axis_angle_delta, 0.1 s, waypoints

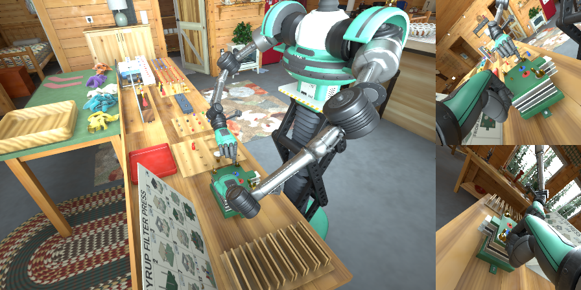R 386 14 114, 5 34 -94, 10 93 34, 0, tips 21 44 80, 17 50 125, 6 43 75, -10 40 66, -22 39 60. L 484 168 111, -6 -34 -94, 14 93 -35, 0, tips 21 -44 80, 17 -49 125, 7 -44 74, -10 -40 66, -22 -38 60. Base. Camera 736 661 719, -33 -74 -58, -90 44 -5

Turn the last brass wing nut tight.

right position: -1.0 0.1 -0.2; rotation: 0.05 0.31 0.95 1.8; thumb: 0.0 0.0 0.0; index: 0.2 -1.1 -0.5; middle: 0.0 0.0 0.0; ring: 0.0 -0.1 0.1; little: 0.0 0.0 0.1
left position: 0.3 0.0 0.4; rotation: 0.20 -0.60 0.77 1.9; thumb: 0.1 0.0 0.1; index: -0.1 -0.1 0.0; middle: 0.0 0.0 0.0; ring: 0.0 0.0 0.0; little: 0.0 0.0 0.1
base: 0.0 0.0 0.0
